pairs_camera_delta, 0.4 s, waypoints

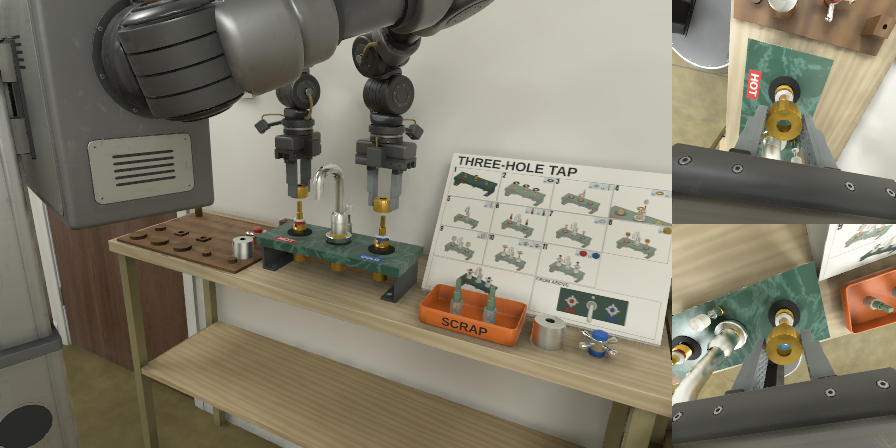R 95 -45 962, -1 95 32, 81 20 -55, 38. L -81 -77 1057, -1 95 31, 50 -27 83, 38. Base. Camera 434, 1 -95 -31

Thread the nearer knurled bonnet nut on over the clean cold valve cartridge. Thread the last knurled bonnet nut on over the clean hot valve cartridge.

R: position x=+0 y=+28 z=+9 rotation rx=-0.2 ry=+0.1 rz=+0.2 grip=-38 | L: position x=+0 y=+28 z=+9 grip=-10 | base forward=+0 left=+0 turn_left=+0.0
